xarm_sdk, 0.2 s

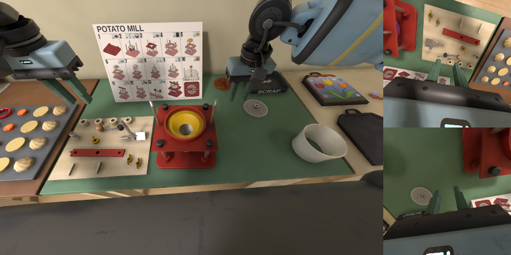R 506 -180 155, 0 0 -100, 0 100 0, 32. L 450 264 224, -1 -1 -100, 0 100 -1, 31. Base. Head -4 56. Camera 194 -4 451, 55 -4 -83, -7 -100 0
right.set_servo_cartesian([505.8, -180.2, 155.2, -179.8, 0.0, -179.8])
right.set_gripper_position(249)
left.set_servo_cartesian([450.4, 264.2, 224.1, -179.6, -0.6, 179.7])
left.set_gripper_position(236)
base.move(0.0, 0.0, 0.0)
head.move(-3.8, 56.4)

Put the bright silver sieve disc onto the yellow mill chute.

right.set_servo_cartesian([527.8, -225.6, 142.2, -179.3, -0.1, -179.8])
right.set_gripper_position(273)
left.set_servo_cartesian([450.4, 264.0, 224.1, -179.8, -0.5, 179.7])
head.move(-3.7, 56.3)
